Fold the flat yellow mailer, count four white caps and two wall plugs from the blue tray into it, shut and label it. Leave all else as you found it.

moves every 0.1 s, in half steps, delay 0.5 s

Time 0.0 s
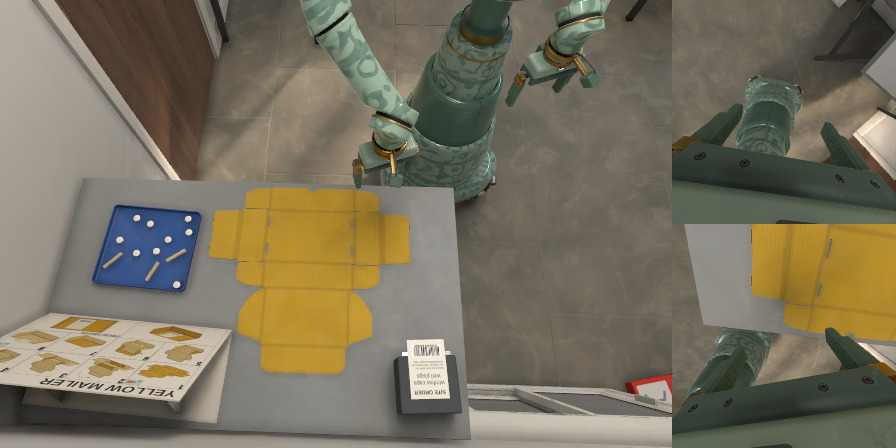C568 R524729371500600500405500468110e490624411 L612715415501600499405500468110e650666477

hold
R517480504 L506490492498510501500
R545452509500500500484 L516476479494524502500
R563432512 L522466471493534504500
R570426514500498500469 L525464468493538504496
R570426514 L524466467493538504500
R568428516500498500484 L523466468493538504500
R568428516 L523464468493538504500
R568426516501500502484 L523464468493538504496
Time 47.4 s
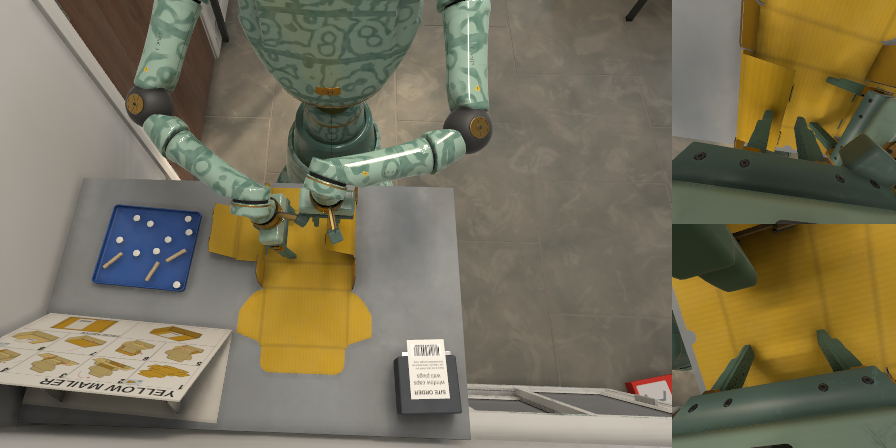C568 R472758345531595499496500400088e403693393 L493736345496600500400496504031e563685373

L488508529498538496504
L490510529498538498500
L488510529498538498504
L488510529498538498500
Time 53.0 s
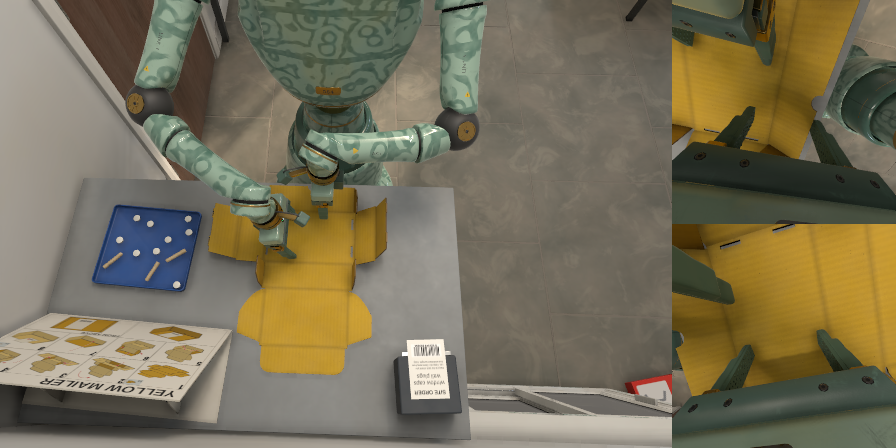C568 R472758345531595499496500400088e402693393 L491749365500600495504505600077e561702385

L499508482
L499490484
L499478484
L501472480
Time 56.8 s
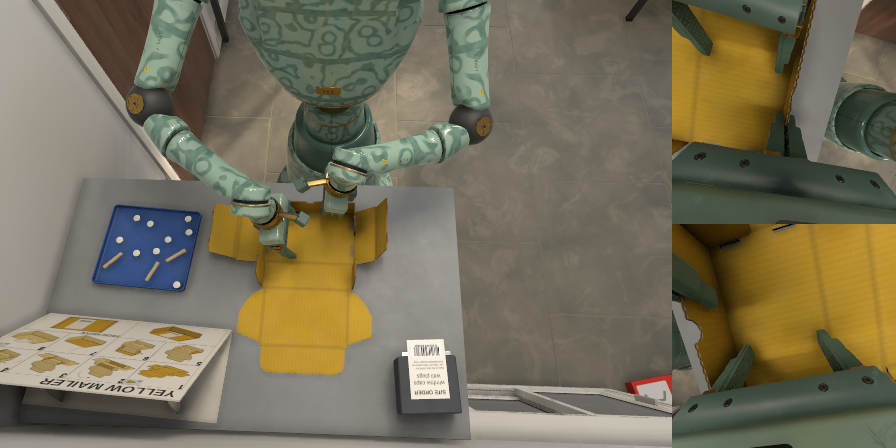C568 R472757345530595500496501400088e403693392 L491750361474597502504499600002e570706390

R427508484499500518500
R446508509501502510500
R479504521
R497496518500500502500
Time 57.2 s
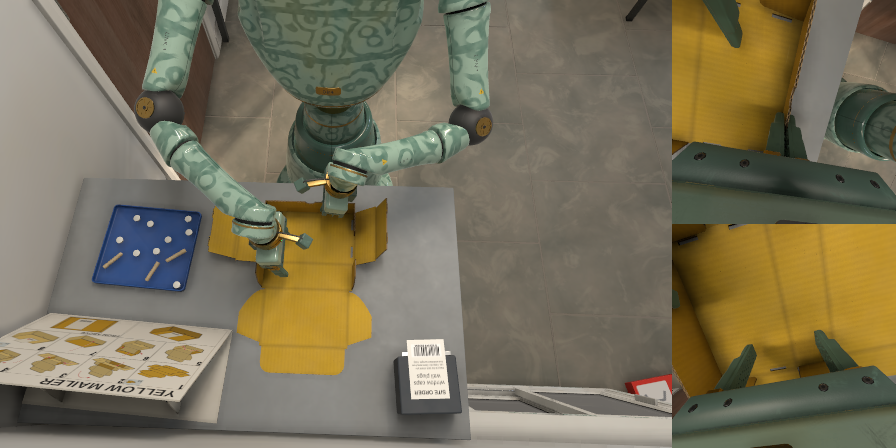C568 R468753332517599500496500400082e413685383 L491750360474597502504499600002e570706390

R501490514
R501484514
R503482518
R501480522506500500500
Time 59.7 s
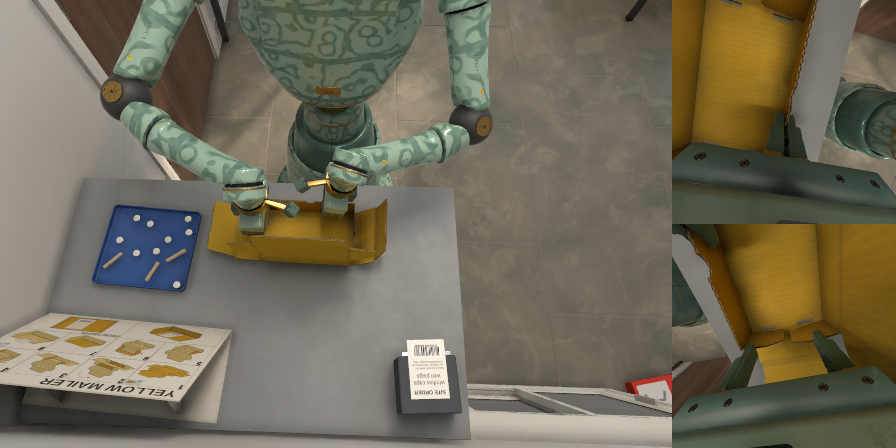C568 R455743348500600504496504400078e397680387 L491750361474596502505499600002e570706390

L500518496500498500500
hold
L502492500500498500500
L508456500502492496500
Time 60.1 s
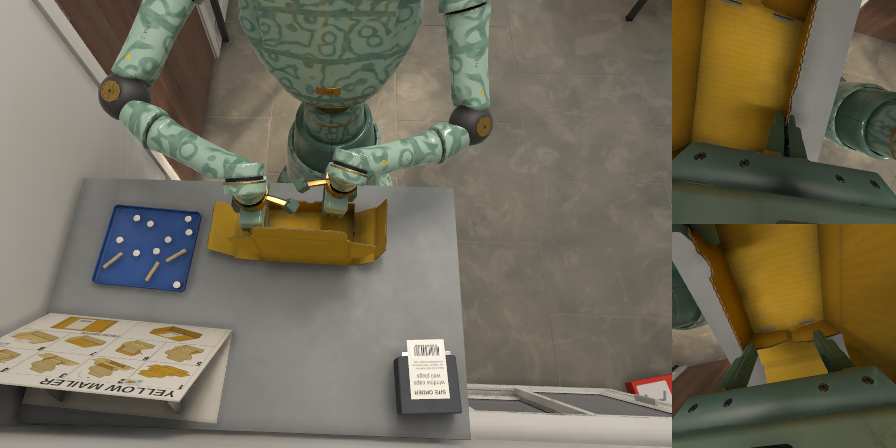C568 R455744350500600500495500400078e396680389 L491750361474596502505499600002e570706390

L514420499504486492500
L524416497503480490500
L534434492505474490500
L539456488508468492500
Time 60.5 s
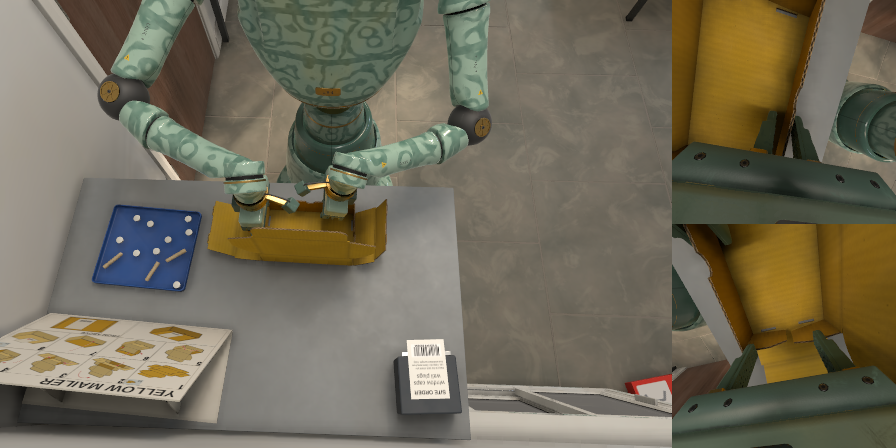C568 R455744350500600500495500400078e395680389 L491753360474597502504499600021e570707391

L543470483508464494495
L545478481506464494500e528478492
L543480481506464492496e526478494
L543480481506464492500
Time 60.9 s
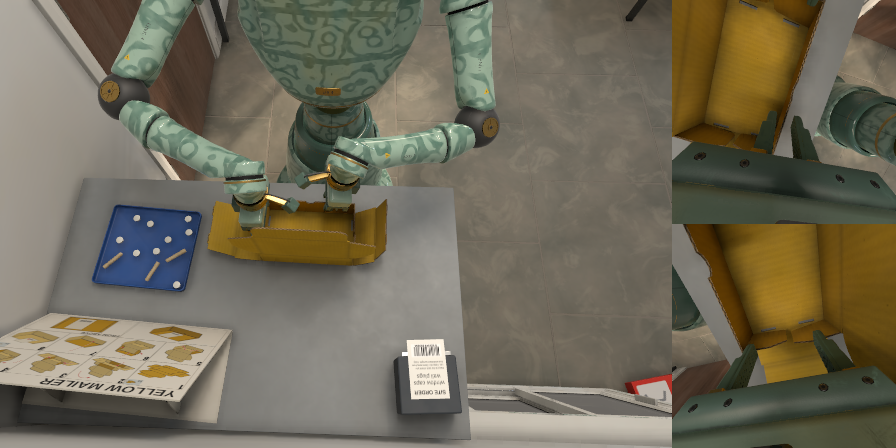C568 R455744350500600500495500400078e396680389 L493742360477597501497498600021e572700386

L543480481506464494497
L545480483506464494500
L545480483506462494500
L543482481506462494500
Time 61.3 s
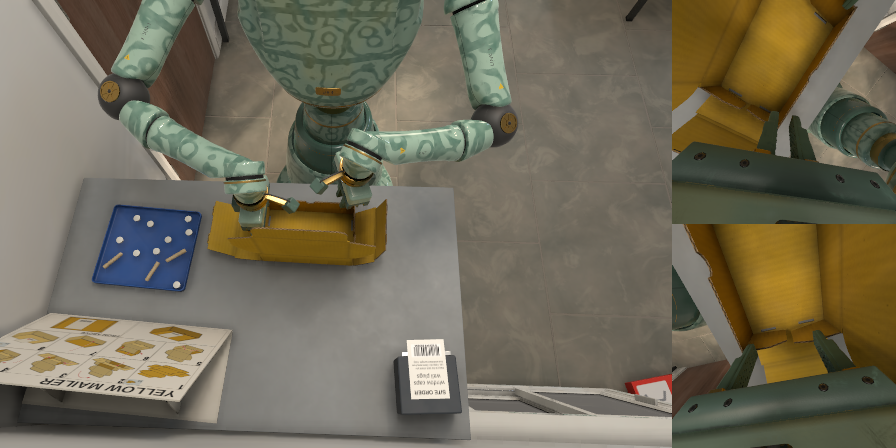C568 R455744350500600500495500400078e396680389 L503732357483598500470495595016e578694382

L543488481506464494491
L541494482506464492500
L539498482504464494500
L537504482504464494500e516494505
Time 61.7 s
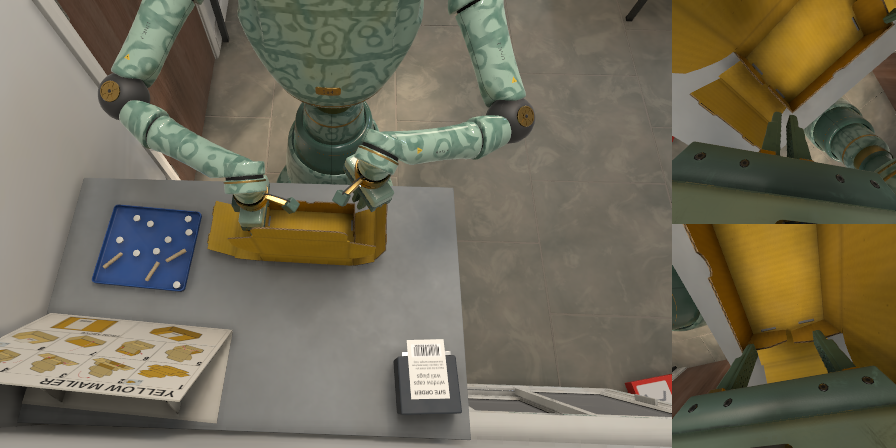C568 R455744350500600500495500400078e396680389 L512728354487599499445494583009e584688381

L535510482502462494500
L531514482502462496500
L531518480502462496500
L533520480502464494500
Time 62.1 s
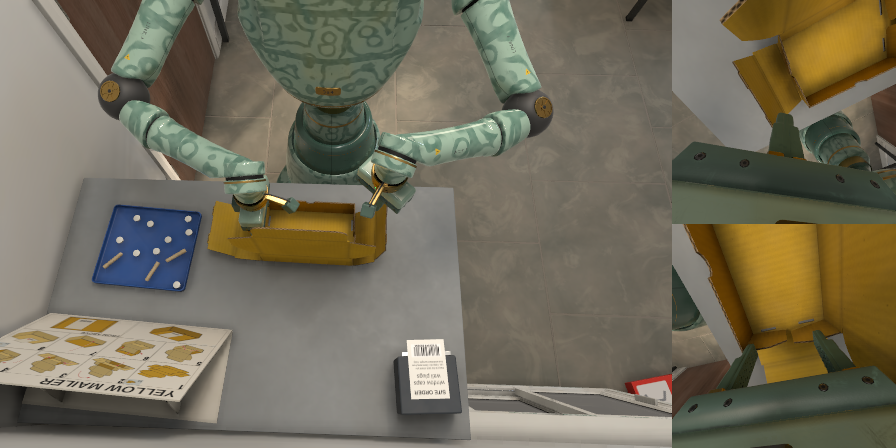C568 R455744350500600500495500400078e396680389 L521725350492600500424494565000e590682380

L531520482502464494500
L531520482500462496500
L531520482500464496500
L519512489500478498500
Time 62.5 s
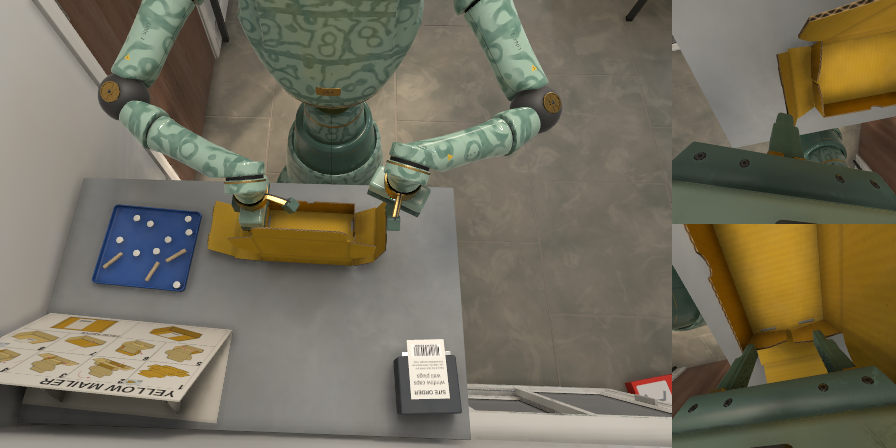C568 R455744350500600500495500400078e396680389 L528726347495600500411496545000e594681382

L506504496
hold
hold
hold
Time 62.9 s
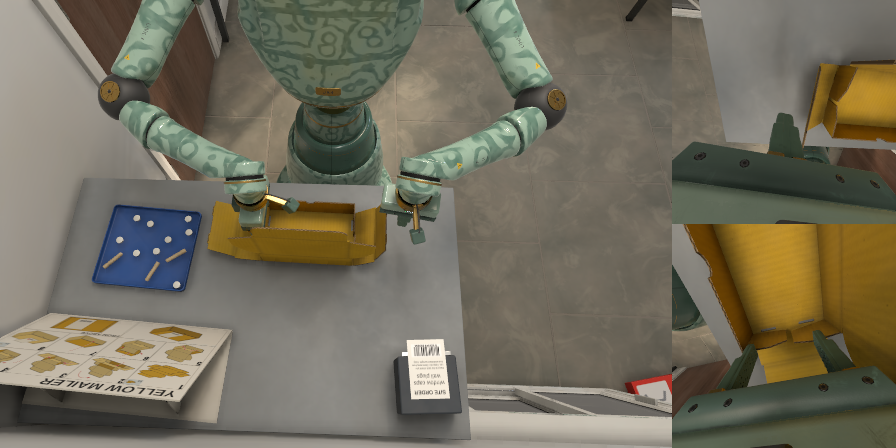C568 R455744350500600500495500400078e396680389 L535731343499600500401499515000e596680383

hold
hold
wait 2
L498500500
hold
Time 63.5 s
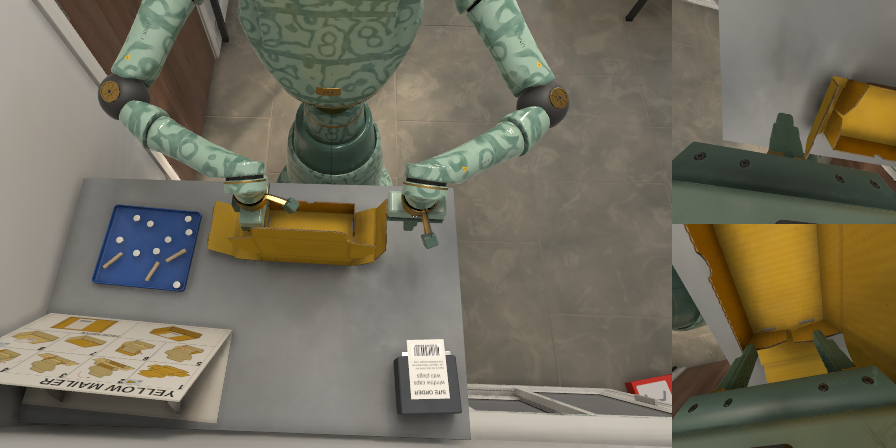C568 R455744350500600500495500400078e396680389 L538732341499600500400499505000e597680384

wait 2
R500518500 L484528503
R500522500 L464548506500500500510
L444524507498500500508
L436484502494500504519e463508482
L436472496487500513500
L440484496481498521539
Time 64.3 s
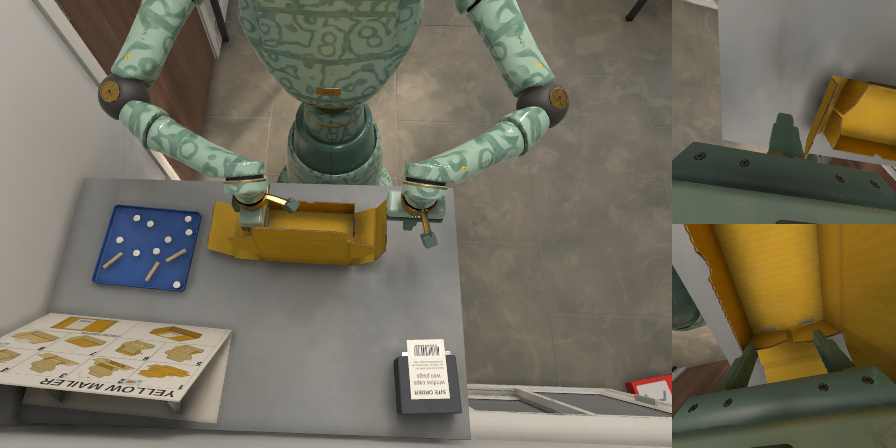C568 R455744350500600500495500400078e396680389 L538732342499600500400500505000e597680384

L450498495478496527500
L457504493478496531512
L461512492480496531500
L461520490480494531508
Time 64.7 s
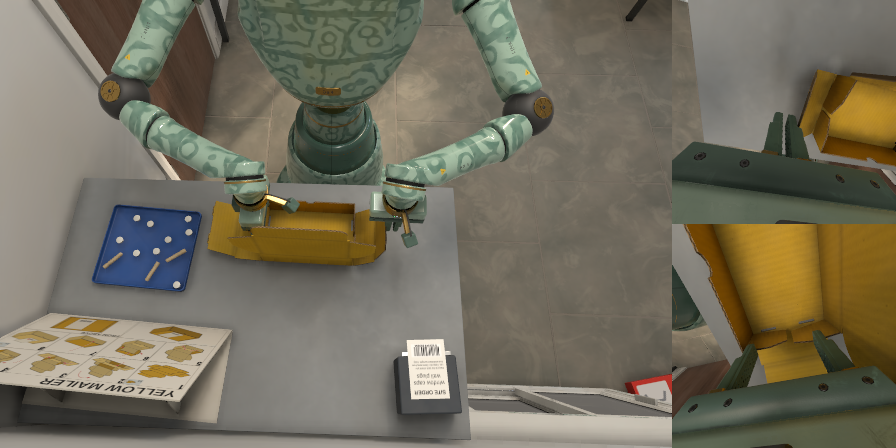C568 R455744350500600500495500400078e396680389 L529737343499600499400499505006e590684381

L459526490478492529500
L459528490475492526500
L461530490473490518500
L465528490471488510479
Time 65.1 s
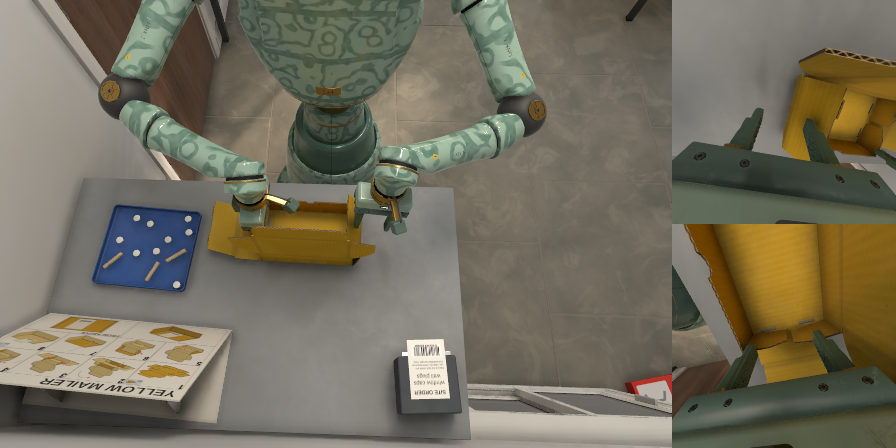C568 R455744350500600500495500400078e396680389 L517734342481597483402482505056e590690385

L478526493472490496500
L490522495475492481500
R500522500500500500500 L490524495478494473500
L490528493482496471500
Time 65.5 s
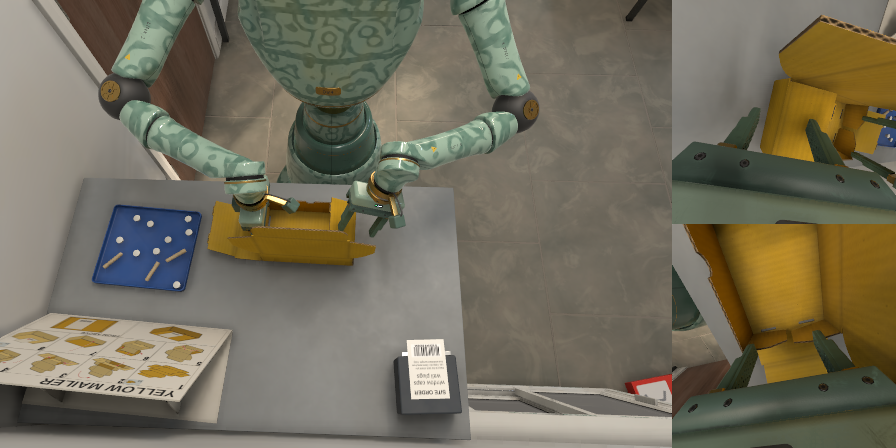C568 R455744350500600500495500400078e396680389 L508738340463587467407462505064e591699394

L490530493486498469500
L492532494488500469500
L496534498494500472500
L502536498499500478490
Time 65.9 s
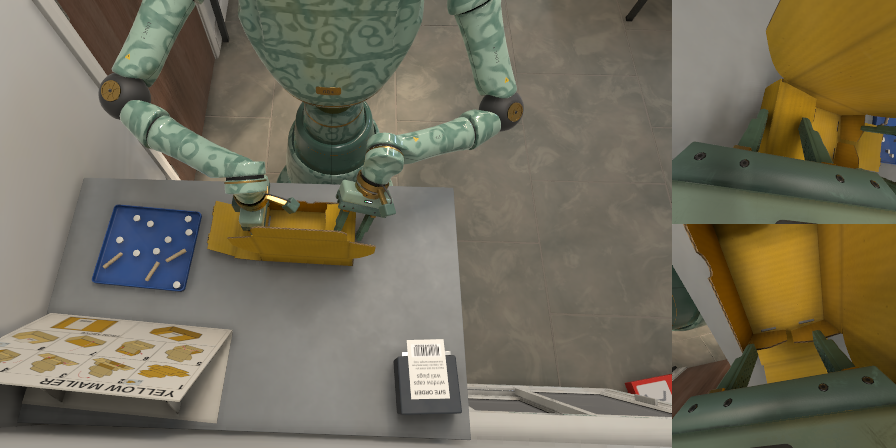C568 R455744350500600500495500400078e396680389 L504742339468579447406466505044e586706399

L514528497501502488490
L522518499502502496480
L520510497
L506502498502500500491
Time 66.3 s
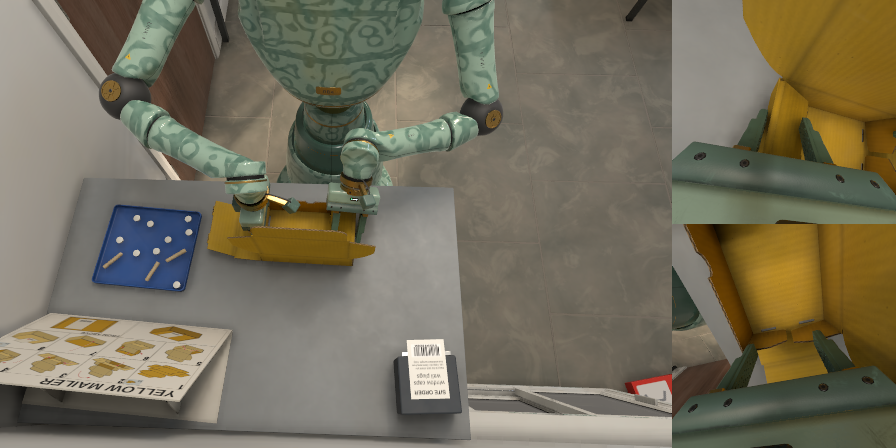C568 R455744350499600500495500400078e396680389 L504746338486577437401486505045e577711399

L502500498502500500490
hold
hold
hold
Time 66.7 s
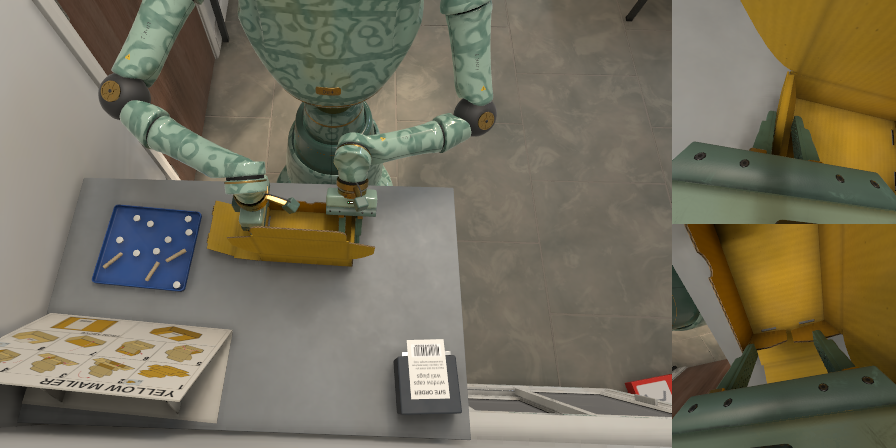C568 R455744350500600500495500400078e396680389 L507751338496576436400500506018e576711400

hold
L498510498
L498520500
L498528500
L498532500
L498526500
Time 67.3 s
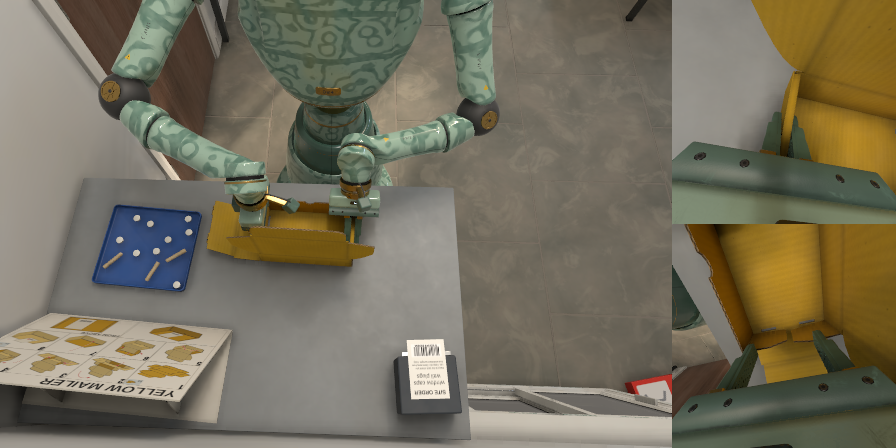C568 R455744350500600500495500400078e396680389 L507751338496577436400500506009e576711400

hold
hold
hold
L498514498
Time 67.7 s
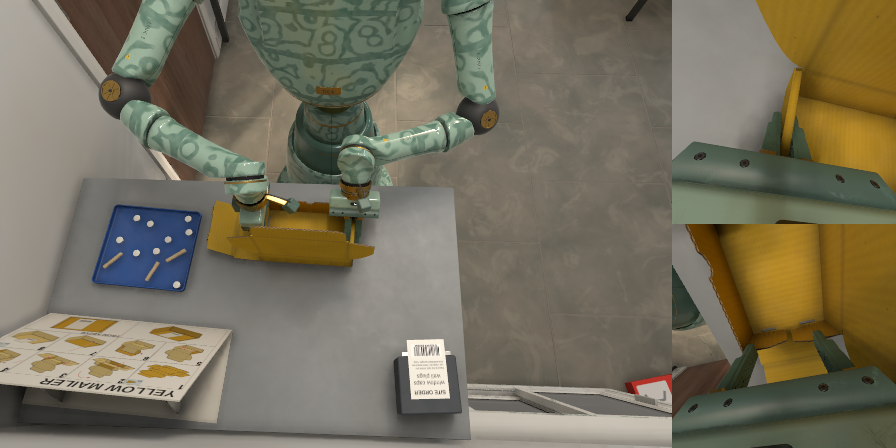C568 R455744350500600500495500400078e396680389 L508753338496576436400500506009e576711401

R500516500 L498512498500498500495e500498496
R490492495500506498500 L498510498500498500495
R477468491500514498497 L498510498500500500495
R470462494498524500500
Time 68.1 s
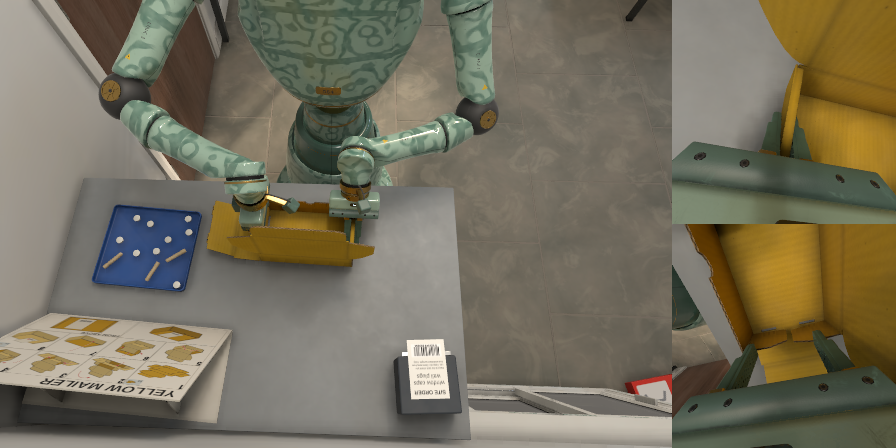C568 R455744350500600500495500400078e396680389 L507754338496577436400500506009e576712401

R468476500498532500490
R466488504500536500500
R462490502500538500491
R462490504500538500500
R464492504500538500490
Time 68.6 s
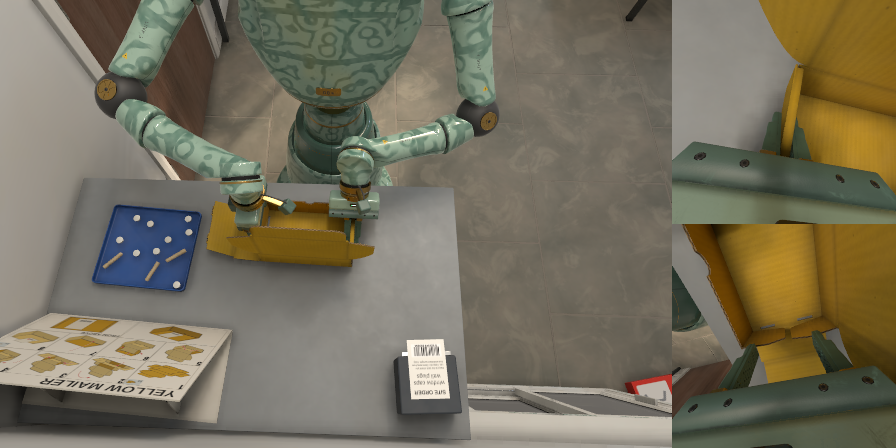C568 R453741349500600500490500400074e394678389 L507754338496577436400500506009e576711400

R466494504500538500500
R464498502502538500491
R464500502500536500500
R468502500500536500492
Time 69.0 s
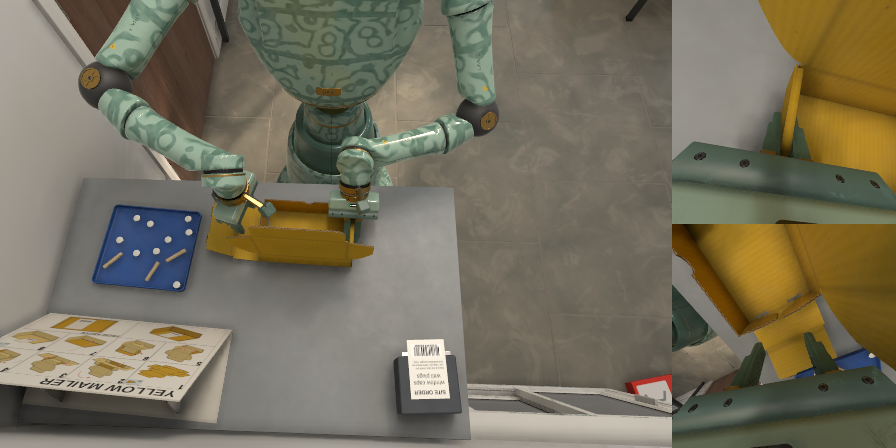C568 R447737349500600500469500405055e388675392 L507754338496577436400500506009e576711400

R470504500500538502500
R472506500498538504495
R474508500498536504500
R476510501498536504495
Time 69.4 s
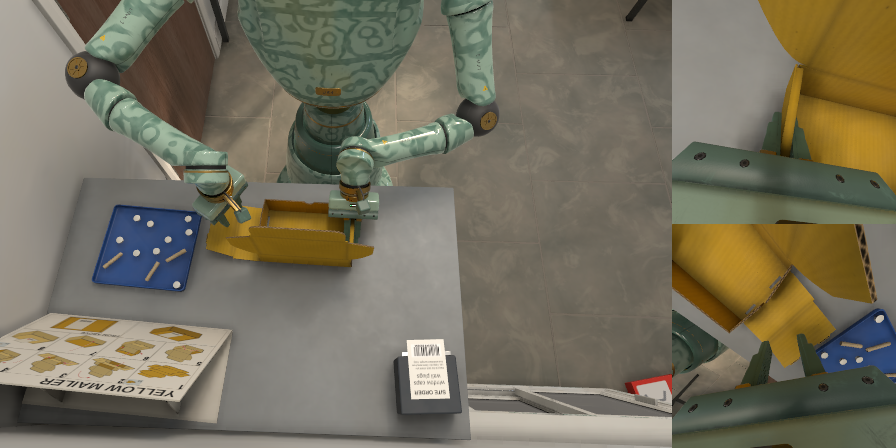C568 R438735350500600500441500420036e383672395 L507754338496577436400500506009e576711400

R474512500498538504500
R472512500498538504496
R474512500498536504500
R476514499498536504495
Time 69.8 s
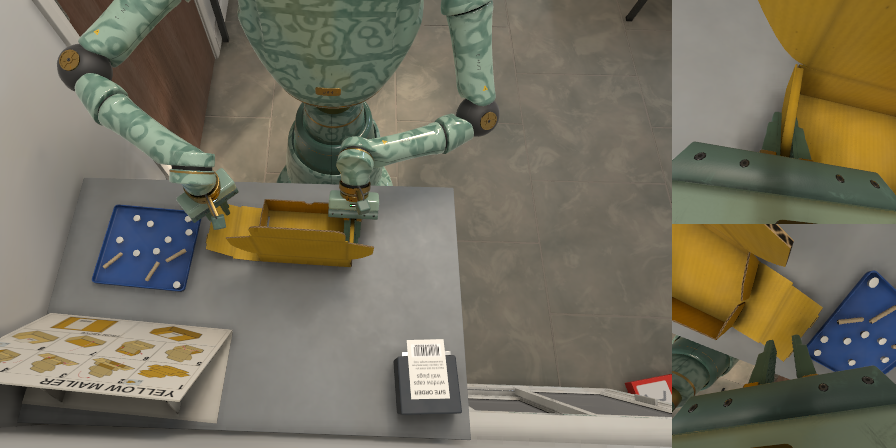C568 R432736350498600499421498439023e379671398 L507754338496577436400500506009e576711400

R476514499498536504500
R474512500498536504500
R474512500498538504500
R476512499498536504500
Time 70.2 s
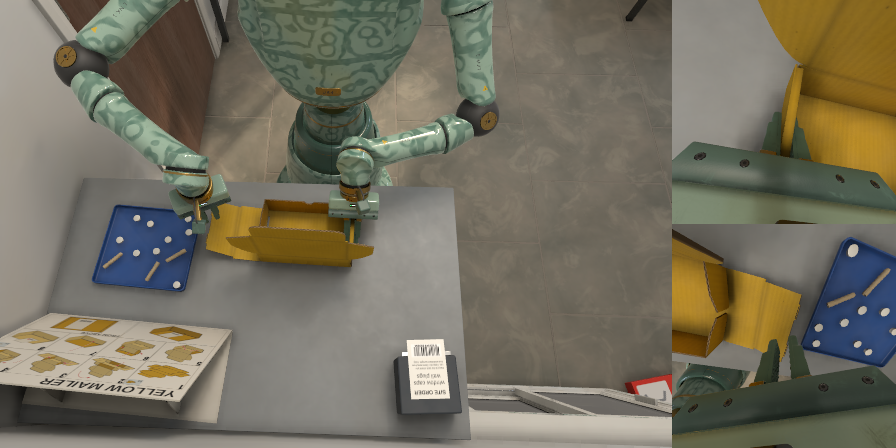C568 R426738350495600499407495463014e377671400 L507754338496577437400500506009e576711400

R484508499500522502500
R494502498500506502503
R500500500500500500503
R502500500500500500488
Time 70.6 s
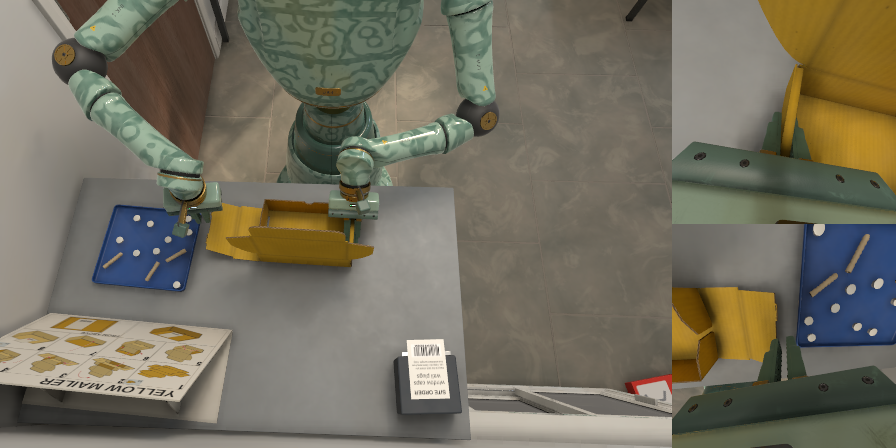C568 R421741350492600499401492489009e376671401 L507754338496577437400500506009e576711400

hold
hold
hold
hold
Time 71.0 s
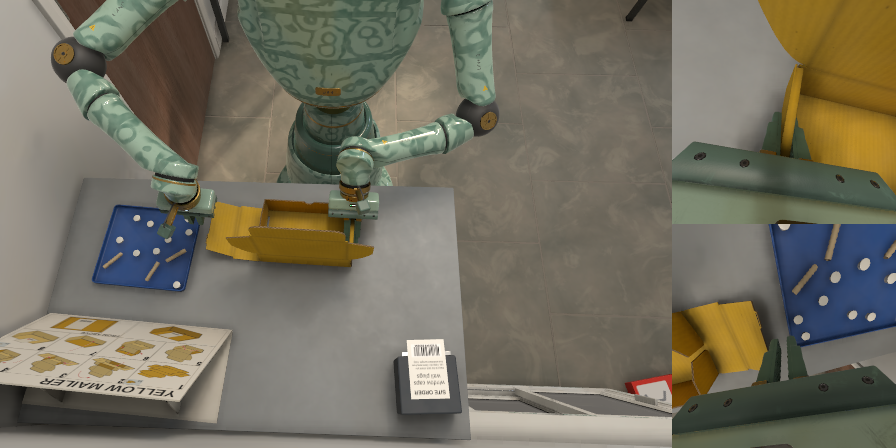C568 R417743350490599501401490506012e376671402 L507754338496577437400500506009e576711400

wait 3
R512532497
R528556494500502498500
R546524495500502492500
R556468495497502488510
R564438496497500486506
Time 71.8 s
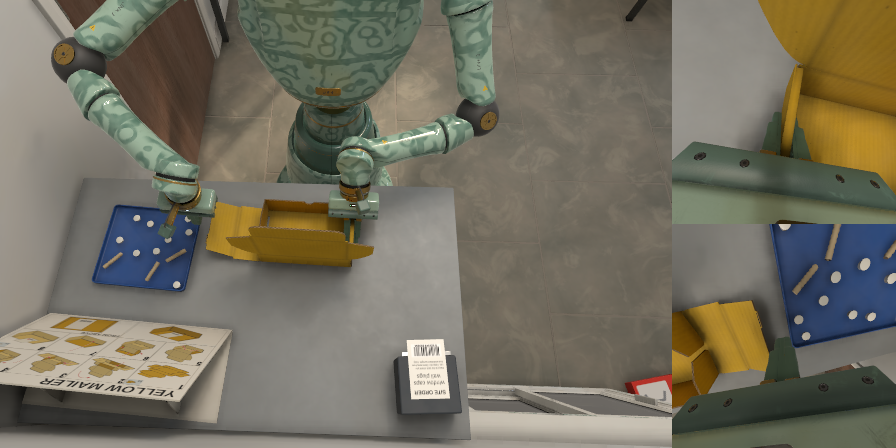C568 R418743350490599501401490506000e376671402 L507754338496577437400500506009e576711400

R566438496497500486521
R568452492491500485500
R568468490481500481524
R557486489475502477500
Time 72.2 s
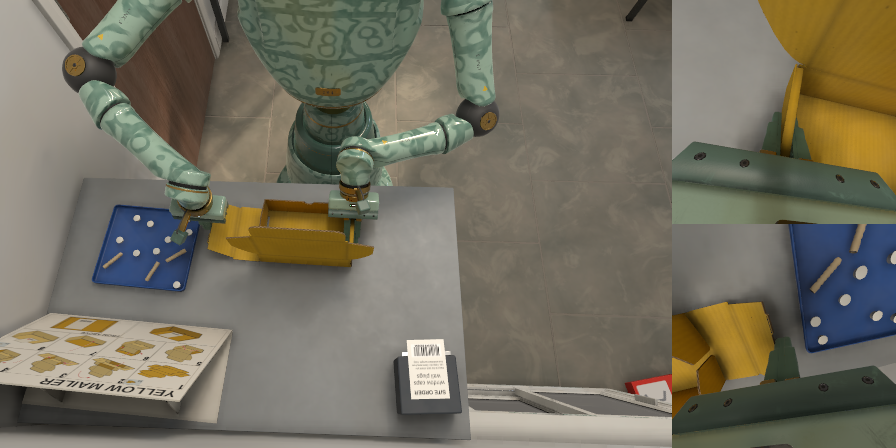C568 R424748349493600501401493507000e379675400 L507754338496577437400500506009e576711400

R545500489474504473514
R539508490474504471500
R539516490476504471510
R541524487474506471500
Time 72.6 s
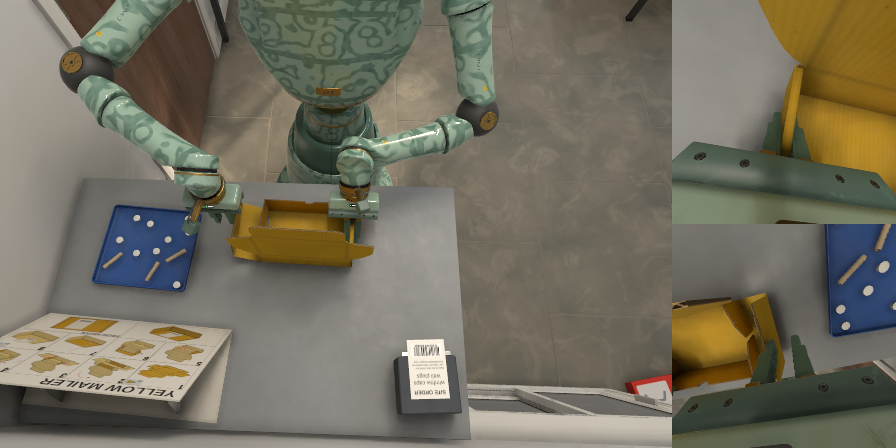C568 R438736348503600495400504507035e381671396 L507754338496577437400500506009e576711400

R539528486472508474500
R539530488471510480500
R535528488469510490483
R525526490472510506500
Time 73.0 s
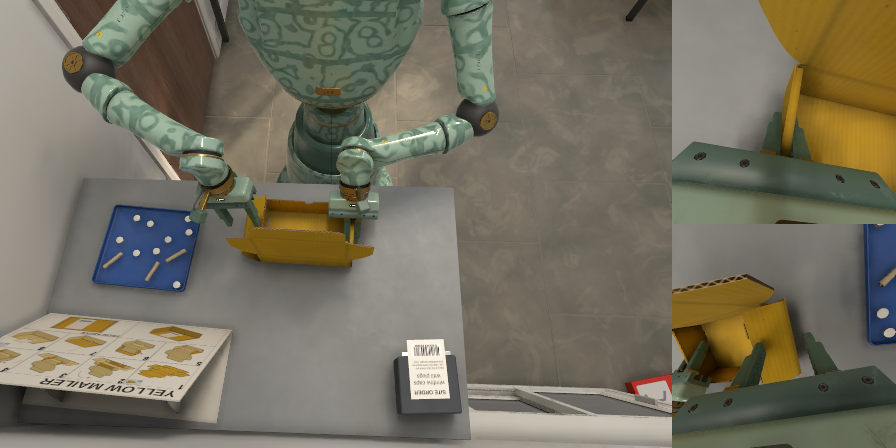C568 R447736346521595476403523507064e379675401 L507754338496577437400500506009e576711400

R514522493475510520485
R508522494480508527500
R506524494482506531500
R506526494486504533500
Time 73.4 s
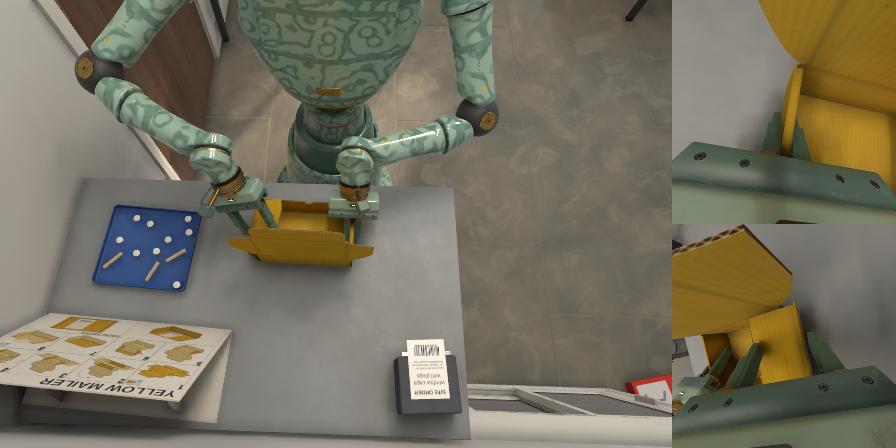C568 R456742343533584456409540507064e379684407 L507754338496577437400500506009e576711400

R506528494490502535500
R502532498496500532500e541520483
R496534498500500526492e529512486
R482528499503500514500
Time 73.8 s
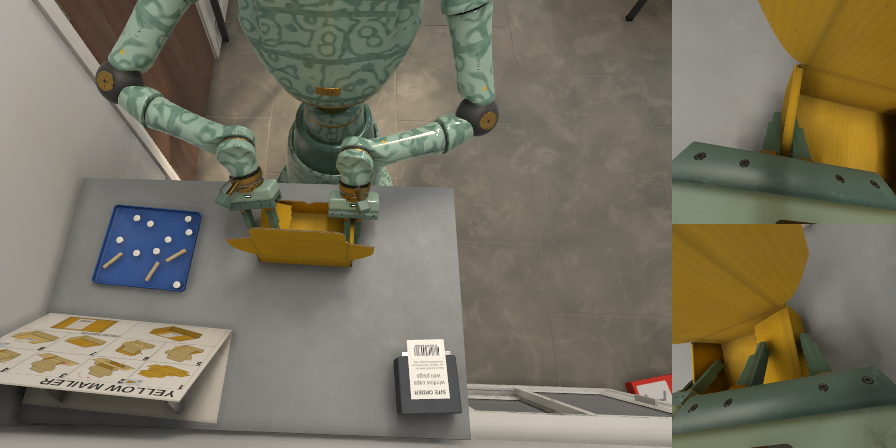C568 R458745342521579442405530507045e384693408 L507754338497577437400501506009e576711400

R476516503502500504490
R476506501502500502481
R488498501
R492500498502500504490
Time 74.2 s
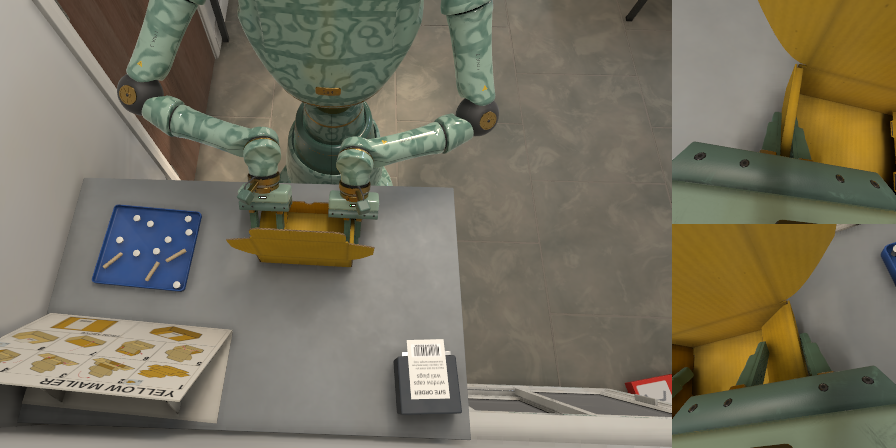C568 R459750341499576435400505507044e393699406 L507754338497577437400500506009e576711400

R494502498500502504490
R496502498500502504491
hold
hold
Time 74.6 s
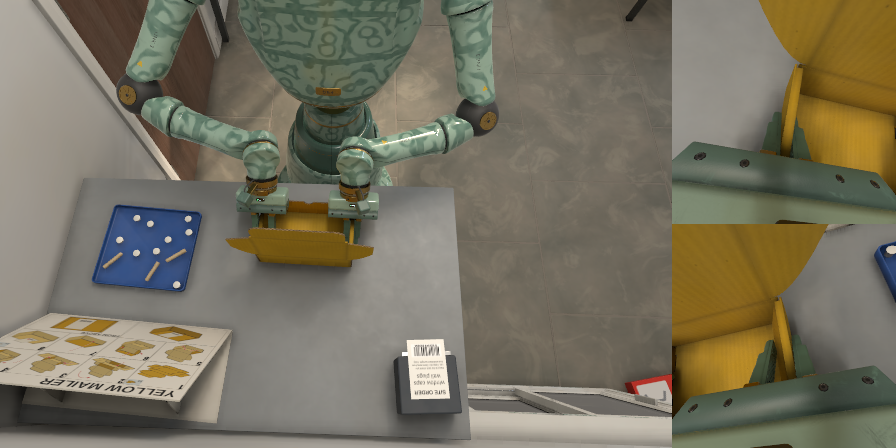C568 R456752341497576435400502506022e393699406 L507754338496577437400500506009e576711400

R500514498
R500524498502500502497
R500532500502500502506
R502536500
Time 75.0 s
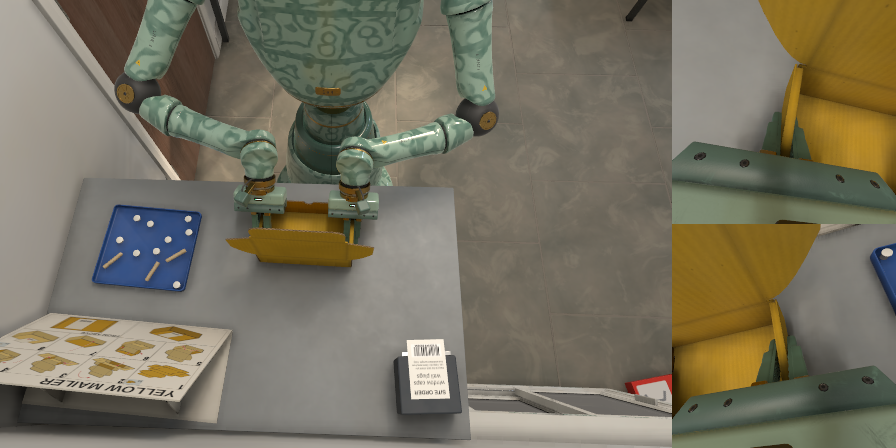C568 R454752341496576435400501507011e392699406 L507754338496577437400500506009e576711400

R502528500
R502520498500502500500
R502518498
hold
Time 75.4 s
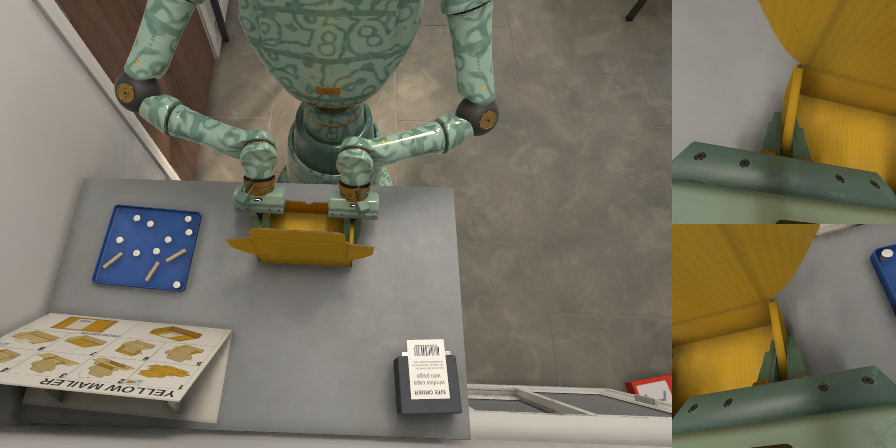C568 R454753341496576435400500506009e392699407 L507754338496577437400500506009e576711400

hold
hold
R502514498
R502510498498502500490
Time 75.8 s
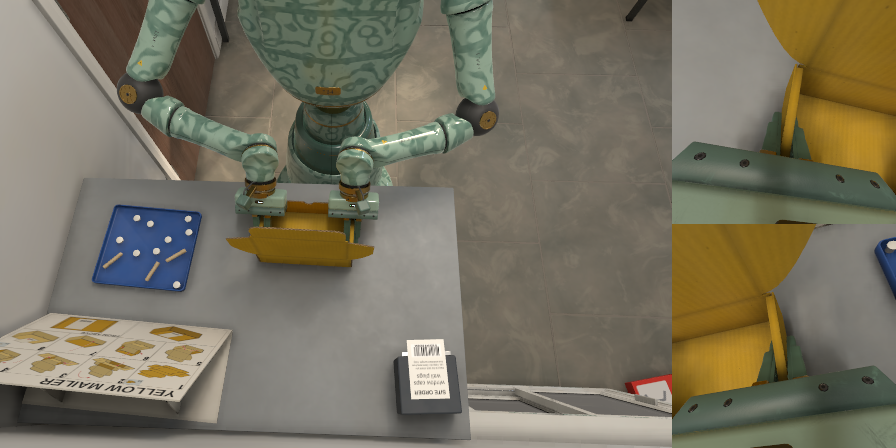C568 R454755342496577436400500506009e393699407 L507754338497577437400500506009e576711400

L498500494
L496486492500502500515
L499456514504502502500
L505432544508502502500
L513428549512502503500e517500509
L520438533517502509500
L526458504519502519500
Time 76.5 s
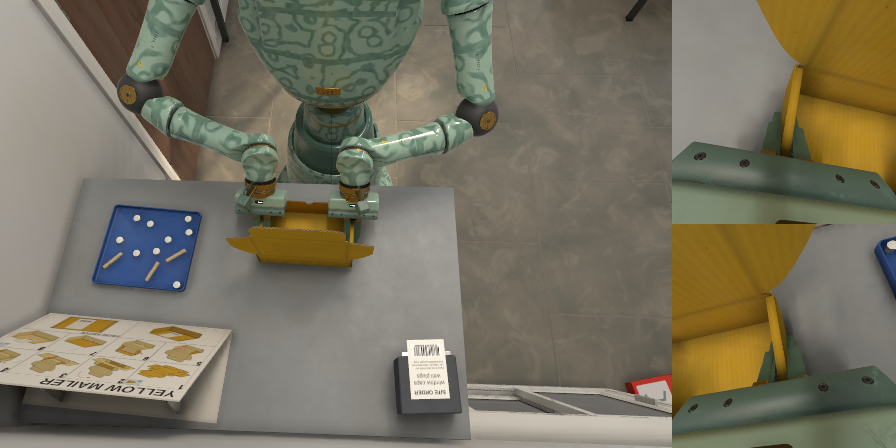C568 R454755342496577436400500506009e393699407 L507754338497577437400501506009e576711400

L531474484522502525491
L535482476522502529500
L532482474522504531488
L530482472522504531500
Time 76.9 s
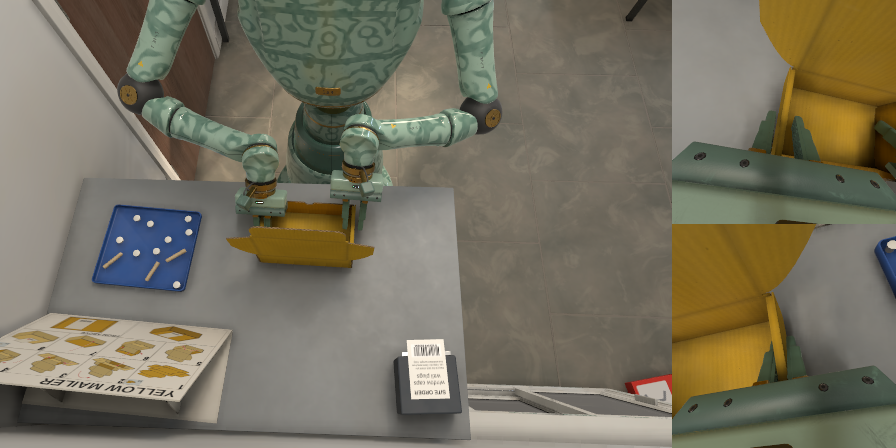C568 R454755341496577436400500507009e393700407 L508742345494580441400498508024e578711401

L528482468522504531496
L524486463522506529500
L519488455522508529495
L515494445522510529500
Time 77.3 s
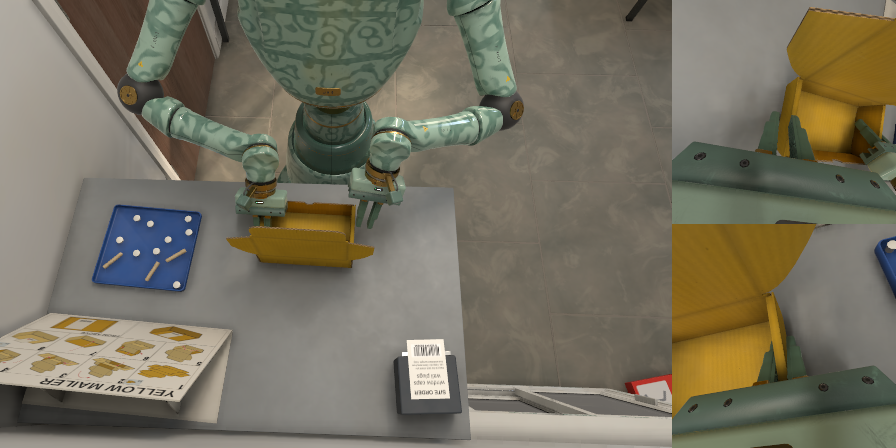C568 R454755341496577436400500507009e393700407 L514735343476586455403478508010e588706401

L508498437522512529500
L500498438520512529500
L489500445518510527500
L464504466511506517500
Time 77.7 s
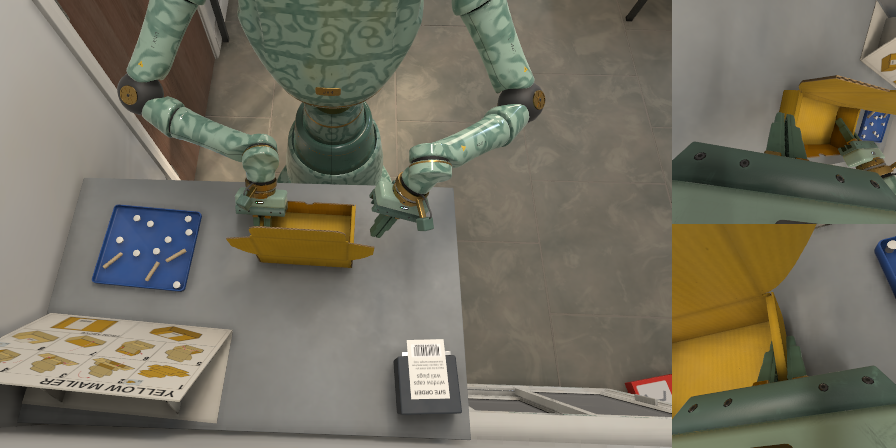C568 R454755341496577436400500507009e393700407 L520731336456585470410456507000e596700400

L447508491502502504500
L463508518490492495500
L488506537479482491500
L501502542473478490500
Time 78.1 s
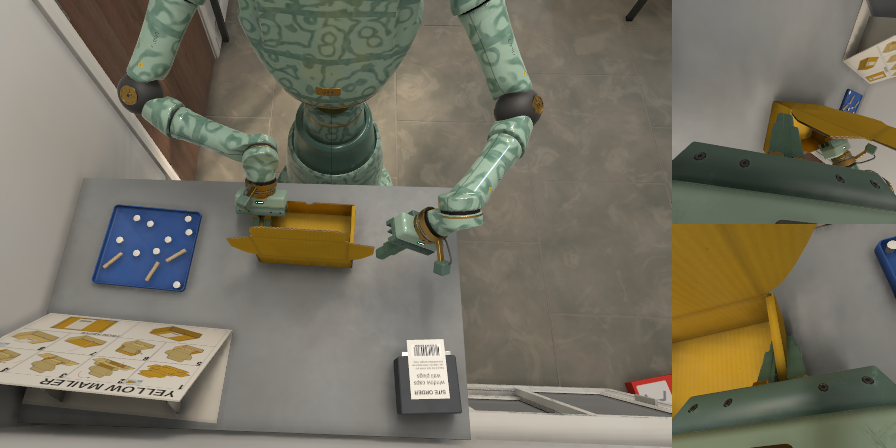C568 R454755341496577436400500507009e393700407 L521730325439578485421439506000e593697394

L500500538471480490500
L498500532473480490500
L496500528473482488500e503530546
L493500524471482488500
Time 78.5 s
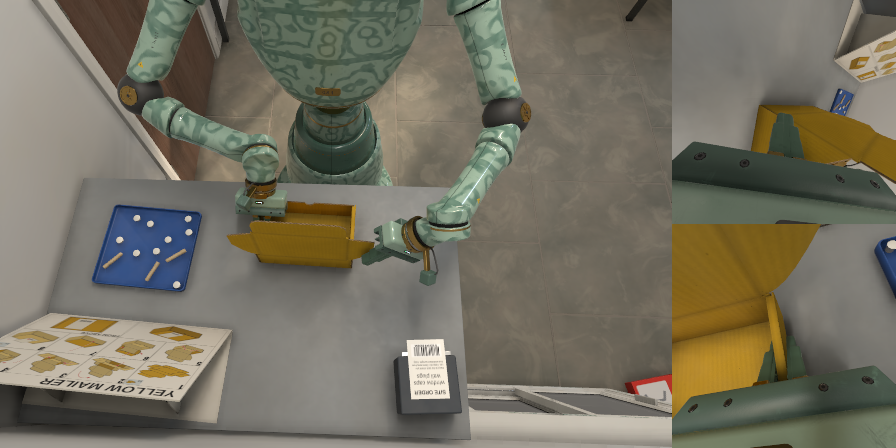C568 R454755341496577437400500507009e393700407 L513731322434574488425434505000e587698390

L491500521473484486500
L487500519477488479500
L483500517478490473500
L479500513482492471500
